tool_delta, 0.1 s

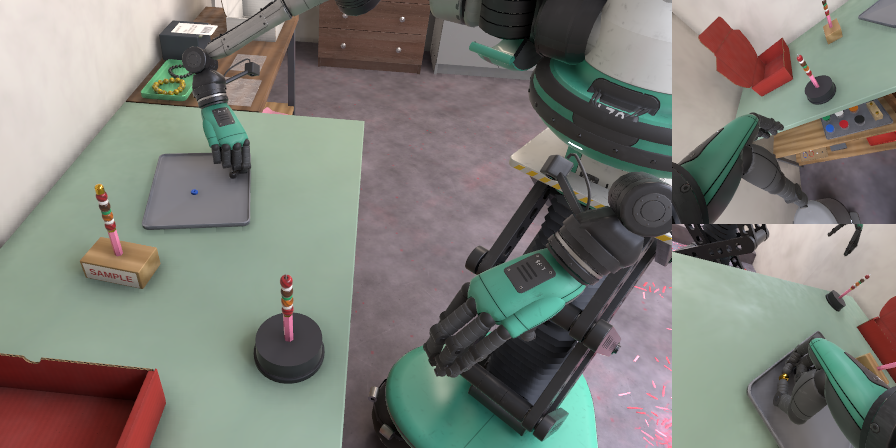R -176 616 905, 0 100 0, 54 0 -84, 1, tips 18 35 106, 18 57 108, 6 44 66, -10 40 59, -21 40 53. L 187 471 371, -1 100 0, 97 1 23, 96, tips 15 12 123, 21 -106 124, 4 -106 125, -13 -107 122, -28 -104 102. Camera 617, 3 64 77, 100 -5 0

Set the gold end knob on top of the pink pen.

R499505478500500500499t501506498i501495497m500500498r500501499l500501499 L500500500
